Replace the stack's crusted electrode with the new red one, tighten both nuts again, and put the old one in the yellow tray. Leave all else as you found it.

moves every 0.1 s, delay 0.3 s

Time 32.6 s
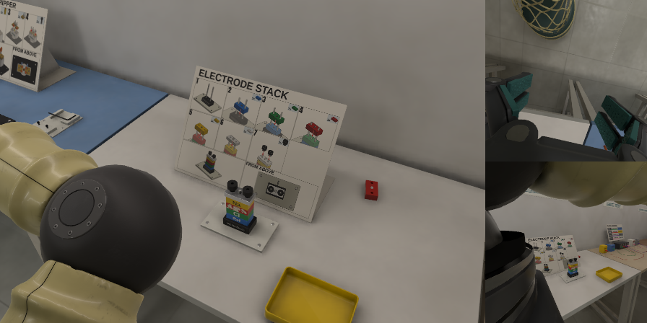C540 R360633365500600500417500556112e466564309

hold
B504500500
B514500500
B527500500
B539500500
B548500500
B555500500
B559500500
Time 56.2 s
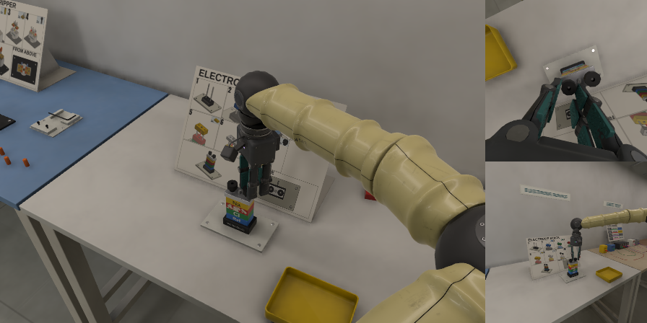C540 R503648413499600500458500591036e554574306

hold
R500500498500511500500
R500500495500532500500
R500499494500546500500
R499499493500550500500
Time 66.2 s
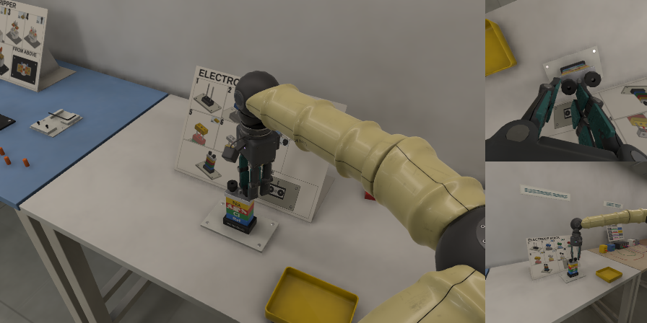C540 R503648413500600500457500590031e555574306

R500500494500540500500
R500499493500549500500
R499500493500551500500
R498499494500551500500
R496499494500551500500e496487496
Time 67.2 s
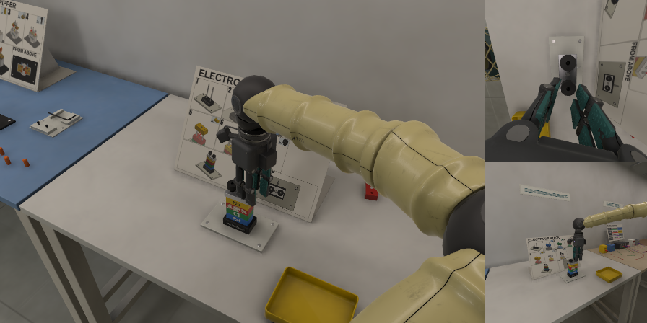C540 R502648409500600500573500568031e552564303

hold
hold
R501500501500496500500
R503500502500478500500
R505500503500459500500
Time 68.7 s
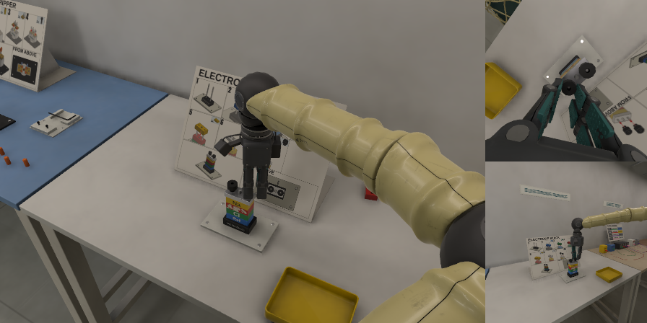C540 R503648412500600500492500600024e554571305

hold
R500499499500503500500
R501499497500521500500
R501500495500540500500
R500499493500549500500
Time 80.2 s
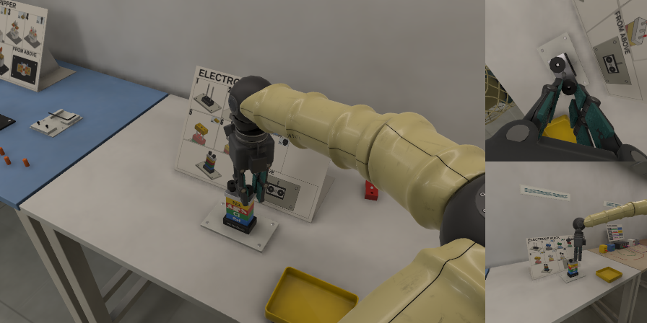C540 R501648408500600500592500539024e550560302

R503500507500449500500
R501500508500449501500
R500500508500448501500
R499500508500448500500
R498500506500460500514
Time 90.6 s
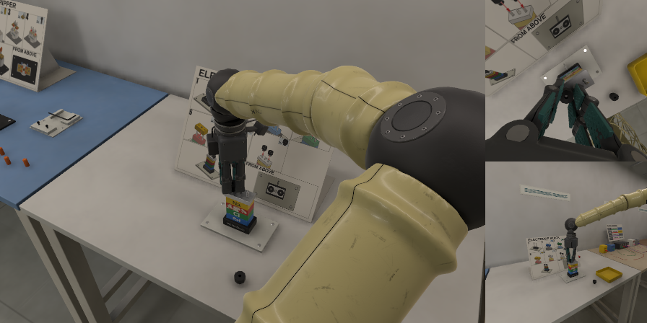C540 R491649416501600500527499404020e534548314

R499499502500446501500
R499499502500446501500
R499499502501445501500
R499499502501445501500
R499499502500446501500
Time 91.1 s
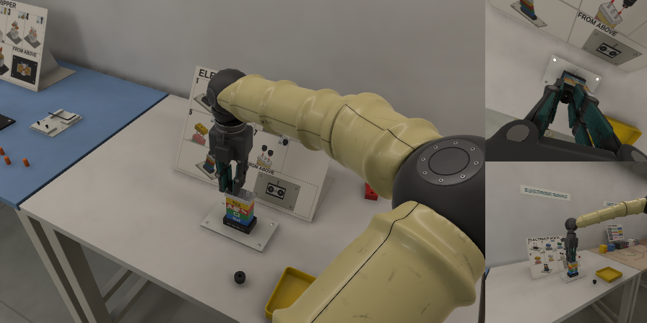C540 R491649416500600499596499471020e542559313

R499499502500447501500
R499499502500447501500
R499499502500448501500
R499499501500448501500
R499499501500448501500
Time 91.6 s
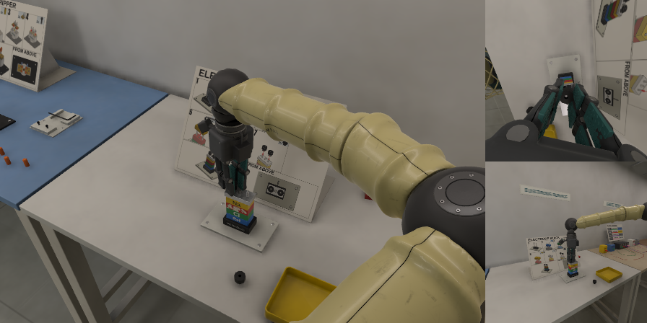C540 R491649416501600500582500558020e547569314

R499499501500448501500e507519502
R499499501500448501500
R499499501500448501500
R499499501500448500500
R498499501500448500500
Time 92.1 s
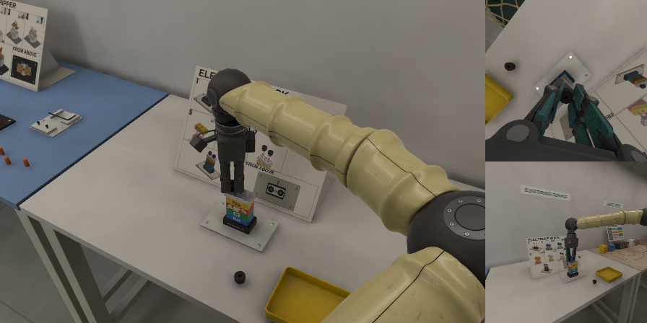C540 R491649416500600500489500599020e551577314

R499499501499459500500
R499499501499480500500
hold
R499499501500499500500
hold
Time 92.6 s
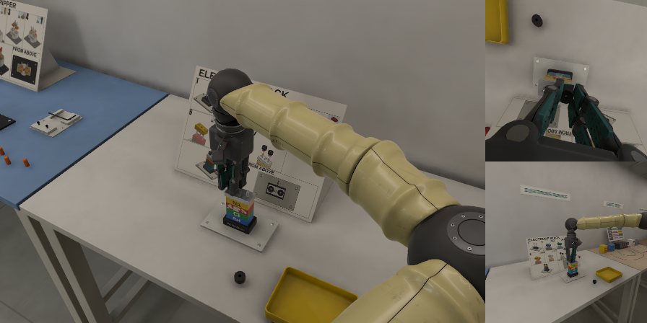C540 R491649416500600500419500558020e553583314

hold
R500500501500500500514
R500499501500503500509
R500497501500521500500
R500495500500541500500
R500495499500549500500e497489498
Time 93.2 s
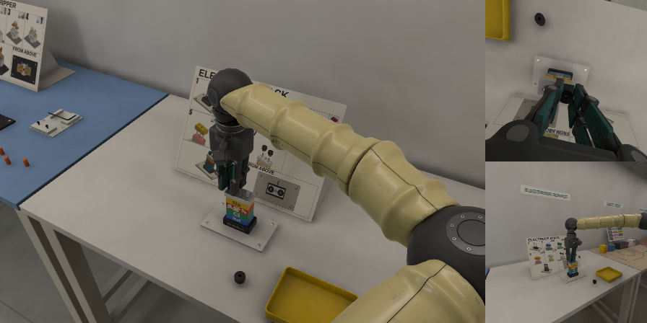C540 R491649416500600500418500557020e553583314

R499496499500550500500e497489498
R500498500500551500500e497488498
R500499501500551500500
R499500500500551500500
R499499500500552500500
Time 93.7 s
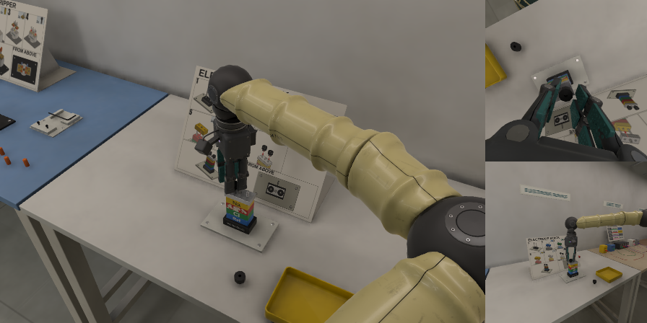C540 R491647417500600500473500596029e551578314

R499499500500553500500
R500499500500554500500
R500500500501554500500
R500499500501553500500e494486498
R499499500500553500500
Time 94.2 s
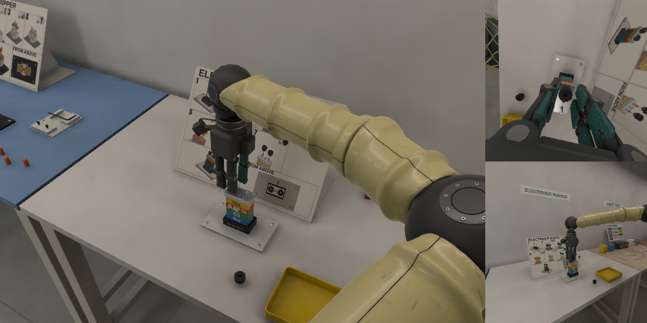C540 R491647417500600500557501582029e548570313

R499500500500553500500
R499500500500553500500
R500499500500553500500
R500499500500553500500
R499499500500553500500
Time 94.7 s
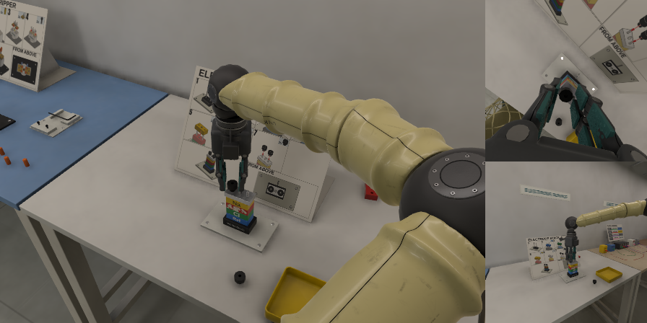C540 R491647417500600500599500486029e544561313

R499499499500554500500
R500501500500554500500
R500502500500555500500
R500503500500556500500
R499504500500554499471
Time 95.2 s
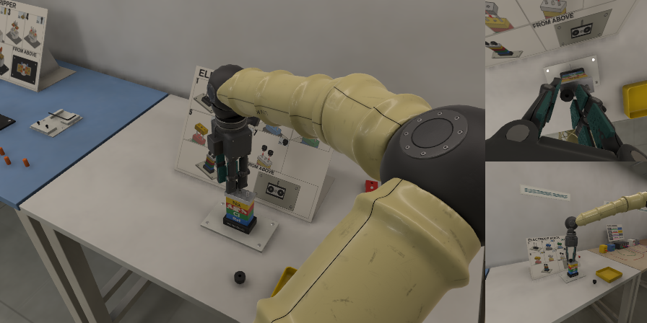C540 R491647417500600500541500409029e537550313

R500503500500537499500
R500501500500515500500
R500501501
R500501501500498500500
R500501501500480500500
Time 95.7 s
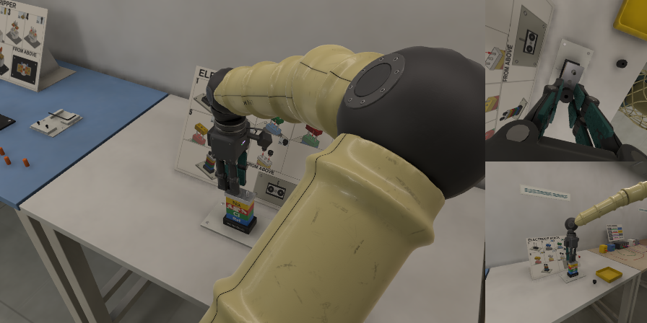C540 R491648416501600500451500413021e526540314

R500501501500458500500
R500501501500446500500
R500501501500443500500
R500501501500444501500
R500501501500445501500
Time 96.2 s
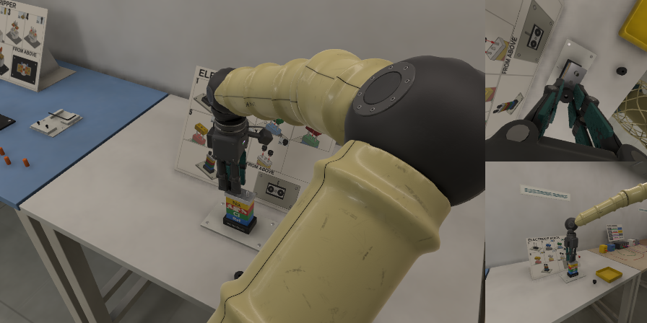C540 R491648416501600500476500403020e530543314

R500501501500445501500
R500501501500445500500
R500501502500445500500
R500501502500445500500
R500501502500446500500
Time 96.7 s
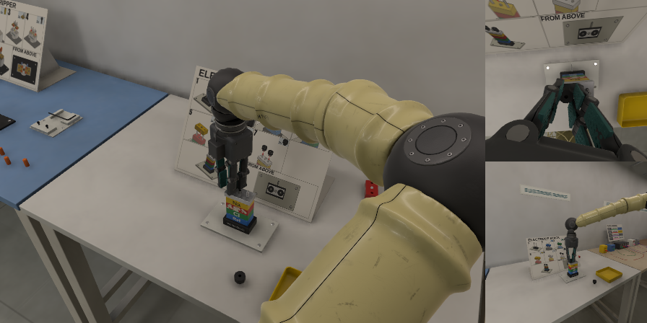C540 R491648416500600500571500429020e540555313

R500501501500446501500
R500501501500445501500e512523501
R500501501500445501500
R500501501500445501500
R500501501500446500500
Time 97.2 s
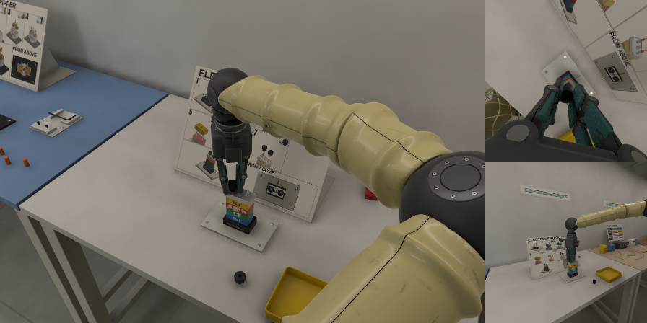C540 R491648416500600500598500521020e546565313

R500501501500446500500
R500501501500446500500
R500501501499447500500
R500501501499448500500
R500501501500448500500e504517503
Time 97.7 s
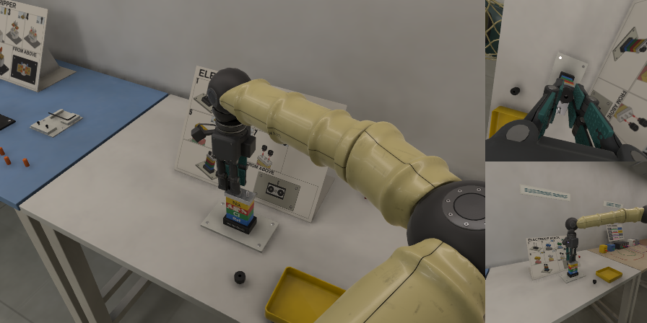C540 R491648416500600500534500594020e550574313

R500501501500448500500
R500501501500448500500
R500501501500461500500
R500501501500482500500
hold
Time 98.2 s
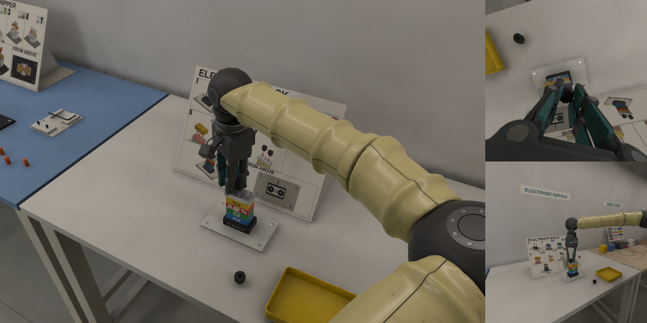C540 R491648416500600500442500582020e552581314

hold
R500501501500499500514
R500500501500502500509
R500497501500520500500
R500494500500540500500
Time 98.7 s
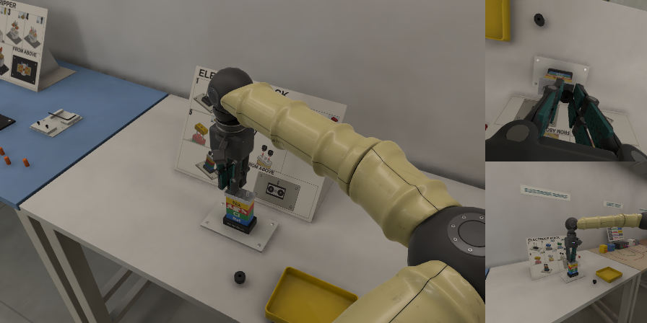C540 R491648416500600500418500558020e553583314

R500494499500549500500
R500497500500551500500e497489499
R500498500500551500500
R500499500500551500500
R499499500500551500500
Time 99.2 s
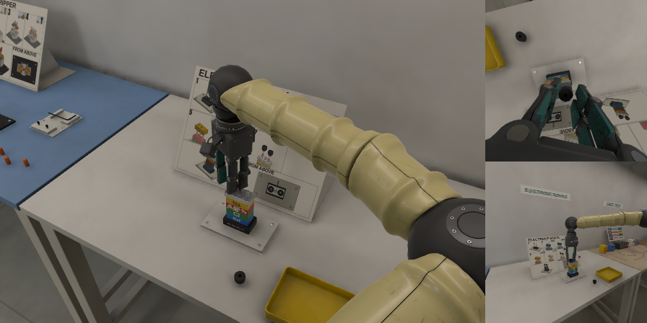C540 R491647417500600500447500585029e552579314

R499499500500552500500
R500500500500553500500
R500500500500553500500
R499500500500553500500e494487499
R499499500500553500500
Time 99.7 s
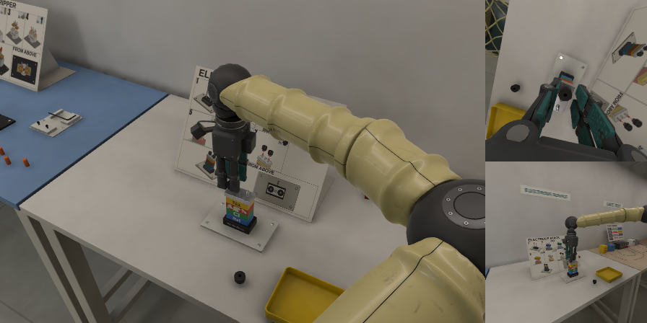C540 R491646417500600500539500592029e549572313

R500500500500554500500
R500499500500554500500
R499499500500553500500
R499499500500553500500
R500500500500553500500
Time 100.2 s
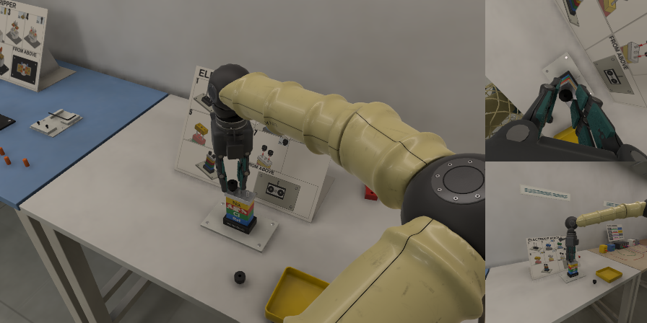C540 R491647417500600500599500516029e545563313

R500500500500553499500
R500499500500553499500
R499500500500554500500
R499502500500555500500
R500504500500556500500e481481502
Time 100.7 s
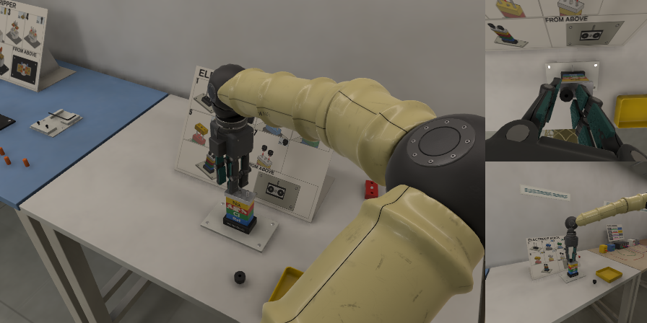C540 R491647417500600500559500419029e538552313

R500505500500555499471e481482502
R500503500500537499500e486487502
R499501500500514500500
hold
R500500501501498500500
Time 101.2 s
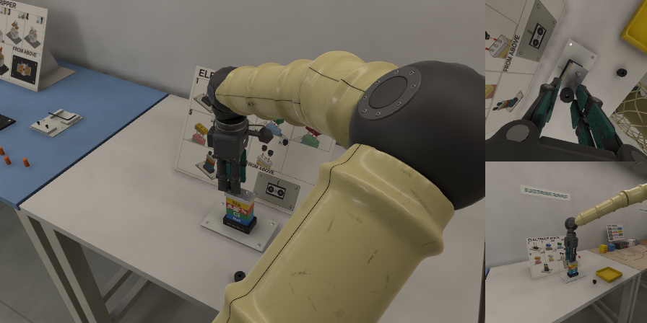C540 R491648417500600500460500408027e528542314

R500500501501481500500
R500500501500458500500
R500500501500446500500
R499500501500443501500
R499500501500443501500
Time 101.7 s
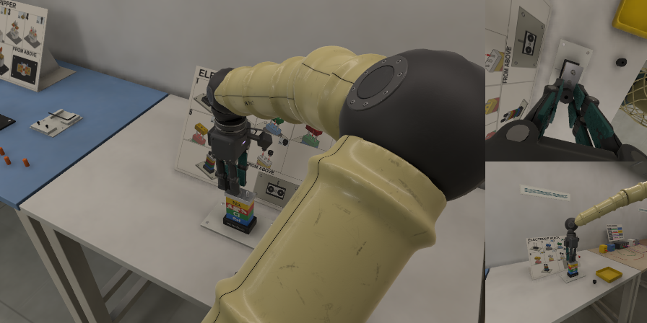C540 R491648416500600500458500409021e528541314

R500500501500444500500
R500500501500445500500
R500500501500445501500
R500500501500445501500
R500500501500445500500
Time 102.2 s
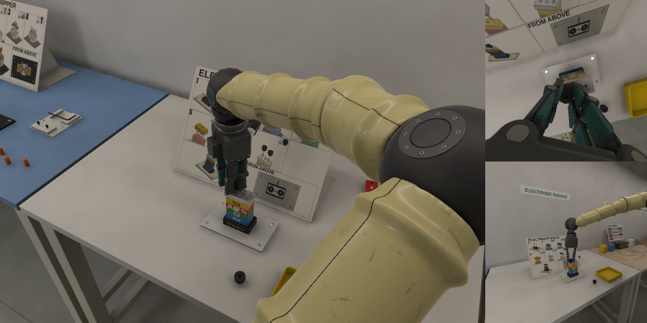C540 R491648416501600500555500417020e538553313

R500500501500446500500
R500500501500446501500
R500500501500445501500
R500500501500445501500
R500500501500445500500
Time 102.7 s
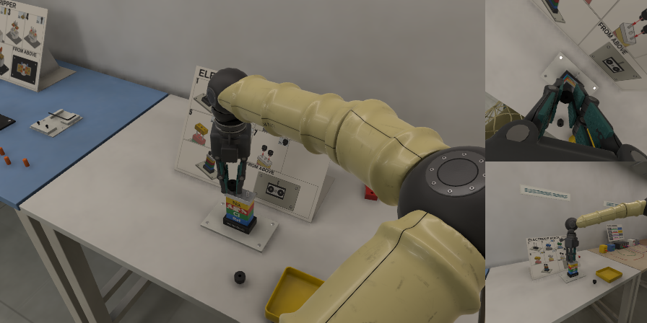C540 R491648416500600500600500501020e545563313

R500500501500445500500
R500499501500446500500
R500499501499447500500
R500499501499447500500e506518502
R500499501500447500500
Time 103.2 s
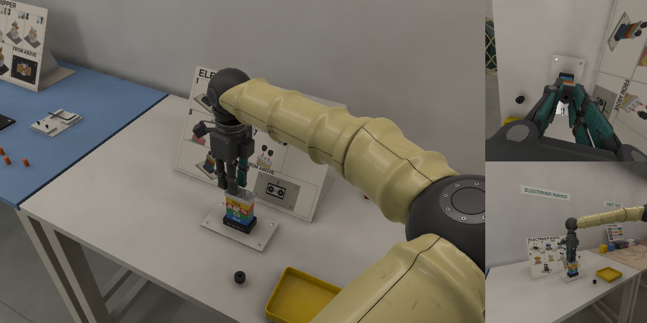C540 R491648416500600500552500585020e549572313

R500499501500448500500
R500499501500448500500
R500499501500448500500
R500499501500461500500
R501500501500482500500
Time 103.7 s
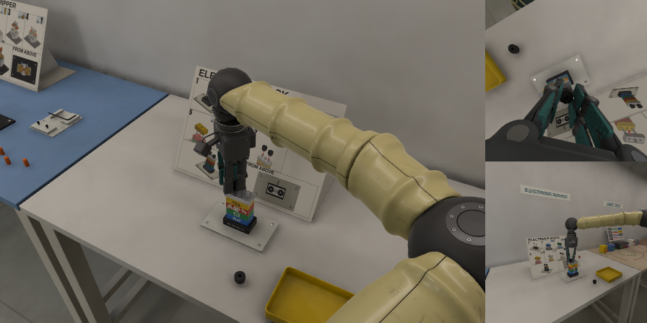C540 R491648416500600500459500591020e552580314

R501500501500495500500
hold
R500500501500499500515
R500500501500499500509
hold
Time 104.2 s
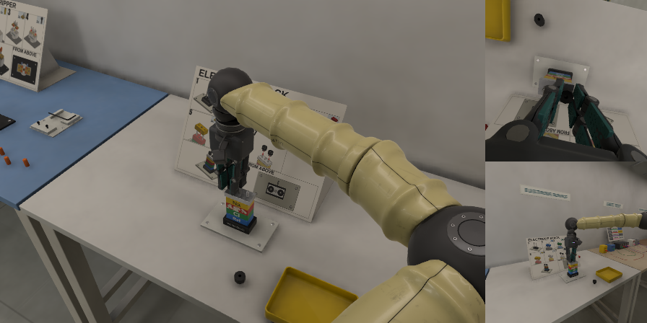C540 R491648416500600500418500558020e553583314

hold
hold
R500498500500513500500
R500495500500534500500
R500494500500547500500
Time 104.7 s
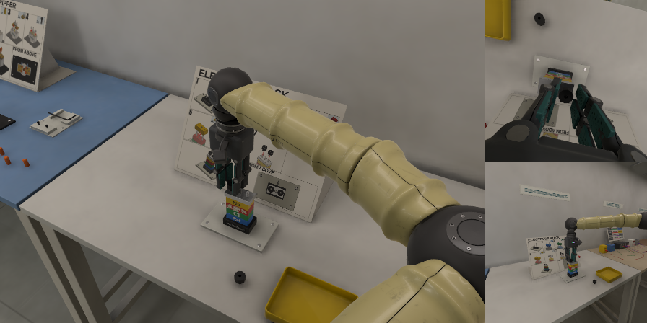C540 R491648417500600500418500557030e553583314

R499496500500550500500e497490499
R499497500500551500500
R500499500500551500500
R500499500500551500500
R499499500500552500500
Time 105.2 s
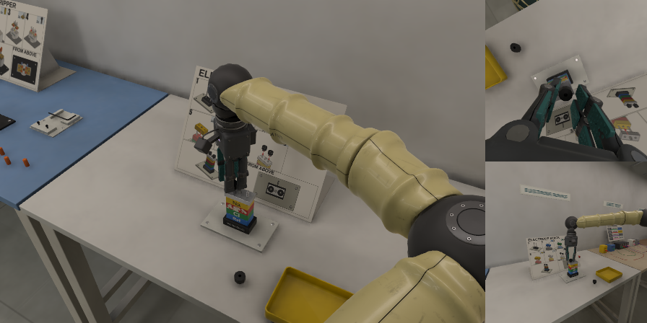C540 R491646417500600500475500597030e552578314

R499500500500553500500
R500500500500553500500
R500500500500553500500
R500499500500553500500e494486498
R499499500500553500500
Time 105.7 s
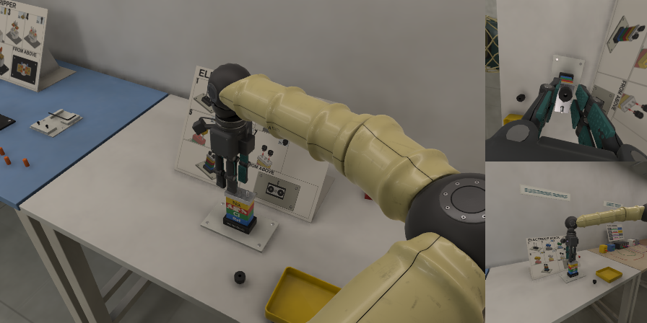C540 R491646417500600500559500581030e549570313

R499499500500553500500
R499499500501553500500
R500500500500554500500
R500500500500554500500
R500500500500553499500
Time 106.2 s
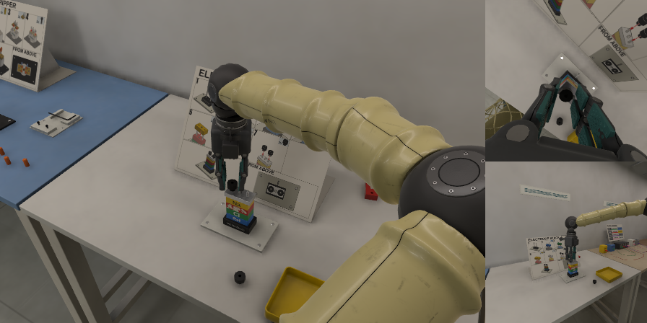C540 R491646417500600500599500484030e544562313

R499499500500553499500
R499500500500554500500
R500501500500555500500e485482501
R500503500500555500500
R499505500500555500500
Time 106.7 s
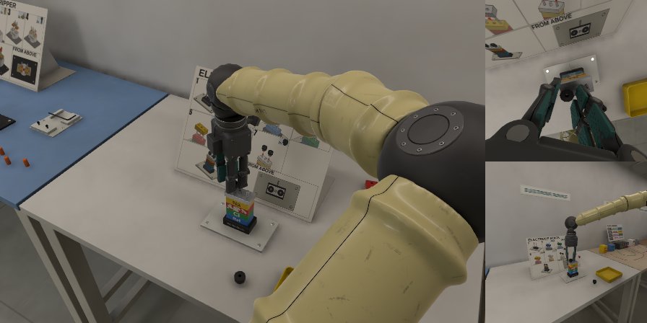C540 R491646417500600500548500412030e537551313

R499504500500545500471
R500501500500524500500
hold
R501500500
R501500500500488499500
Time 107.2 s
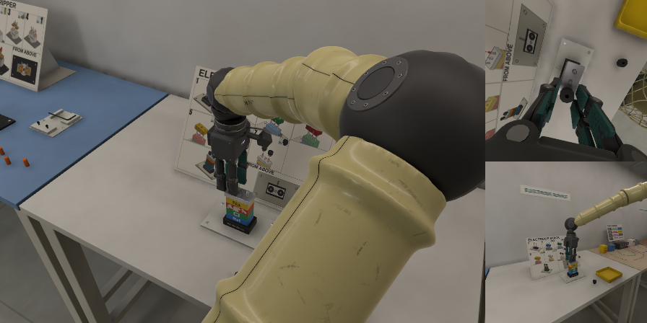C540 R490648417500600500450500413025e527541314

R501500500500466499500
R501500500500450500500
R501500500500445500500
R502500501500444500500
R502500501500444501500
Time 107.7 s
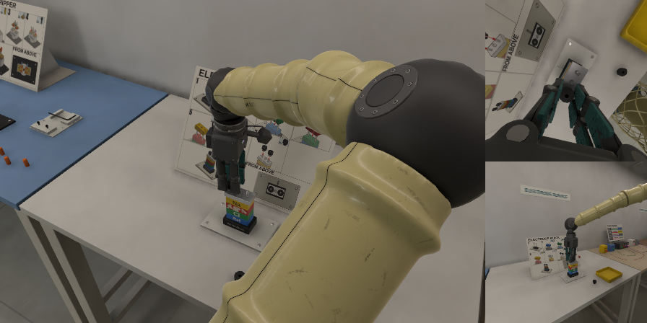C540 R490648417501600500479500402022e529542314

R502500502500445501500
R502500502500446500500
R501500502501446500500
R501500503501446500500
R501500503501446500500
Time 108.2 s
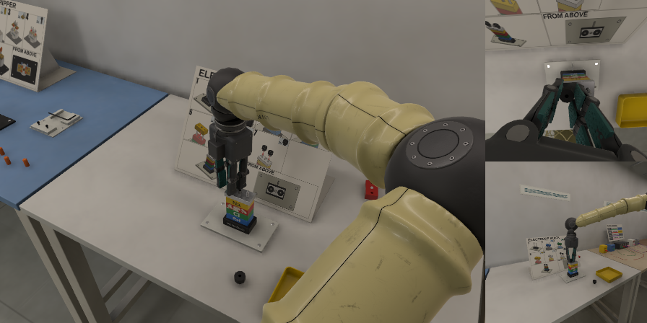C540 R490648416500600499573500431022e539555313

R501500503501446501500
R501500503501446501500
R500500503501446501500
R500500503501446500500
R499500503500446501500
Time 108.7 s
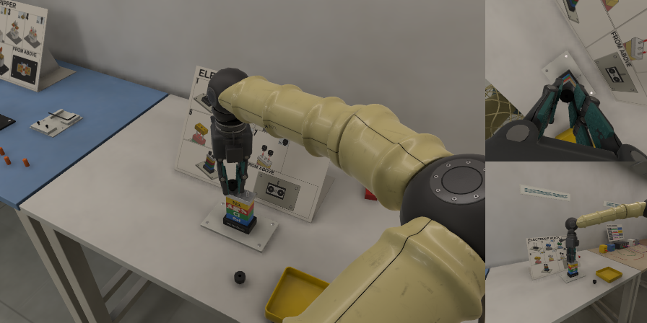C540 R491648416500600499599500514022e546564313

R499500503500446501500
R499500502500446501500
R499499502500447501500
R498499502500448501500e506517501
R498500501500448501500
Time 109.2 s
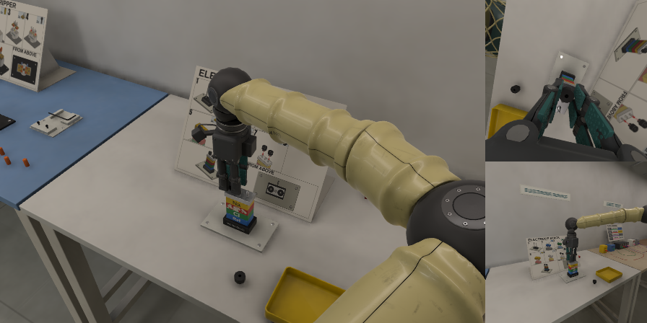C540 R491648416500600499532500595022e549573313

R498500501500448501500
R498499501500449500500
R498499500500455500500
R499499500500473500500
hold
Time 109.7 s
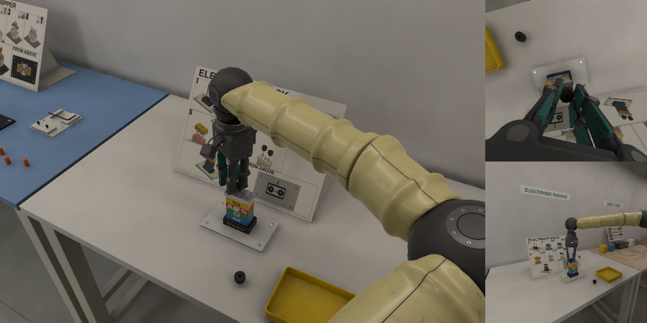C540 R491648417500600500441500580022e552580314

hold
R500500500500500500514
R500499501500503500507
R500497501500521500500
R500495501500540500500
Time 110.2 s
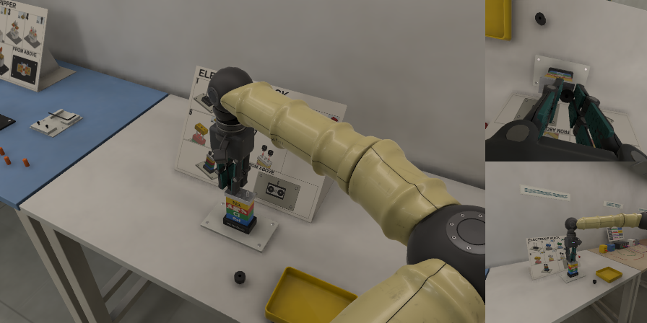C540 R491648417500600500418500557022e553583314

R500493501500549500500e497489499
R499493501500551500500
R499498500500552500500
R500500500500551500500
R499500500500551500500
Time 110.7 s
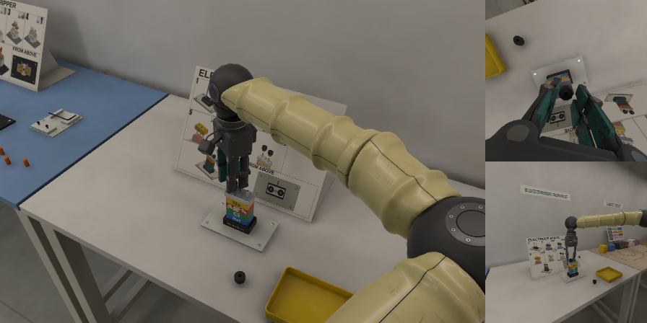C540 R491647417500600500455500589029e552579314

R499499500500552500500
R499499500501553500500
R500499499501554500500e495487498
R500500499500554500500
R500500500500553500500
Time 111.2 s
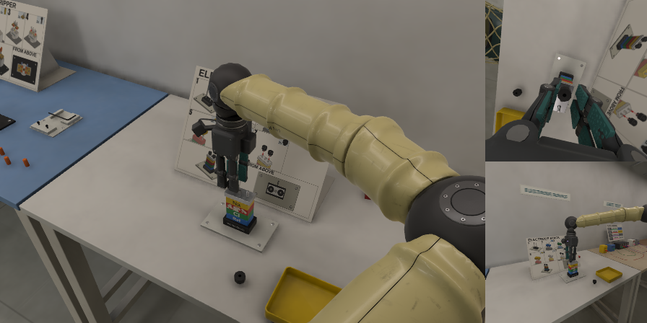C540 R491646417500600500557500582029e549572314

R499499501500553500500
R499499499500553500500
R499500499500553500500
R500500500500553500500
R499499500500553500500
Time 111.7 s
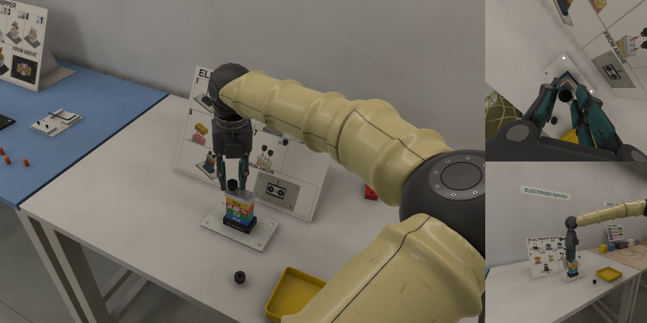C540 R491646417500600500600500496029e545563313

R499499500500553500500
R499499500500554500500
R500500500500554500500
R499502500500555499500e483480502
R499503500500556499500
